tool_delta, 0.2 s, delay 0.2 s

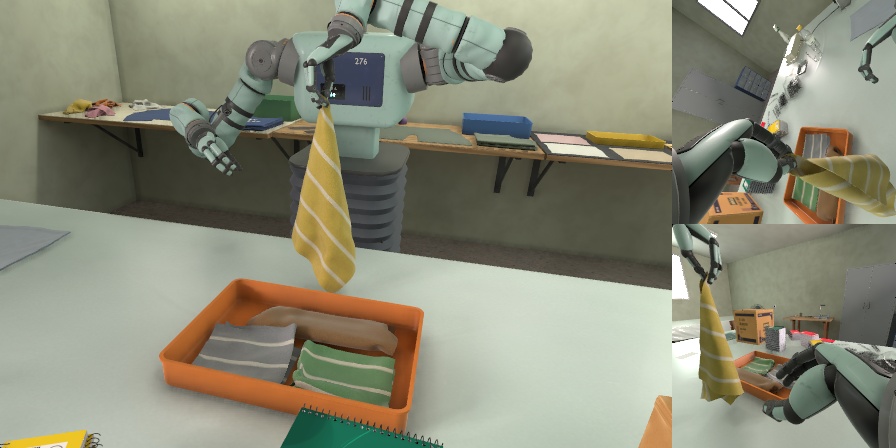R -210 241 920, 74 64 -21, -11 -20 -97, 29, tips 12 19 104, 18 61 105, 3 61 106. L -18 87 815, 12 98 -13, 73 0 68, 0, tips 16 -41 102, 19 -46 105, 6 -42 103. Base. Camera 470, 1 37 93, 100 -3 0

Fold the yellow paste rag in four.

R497498501496502504501t500500500i500500500m500500500 L485498501496501480500t502473482i497523487m498508496 B500500500
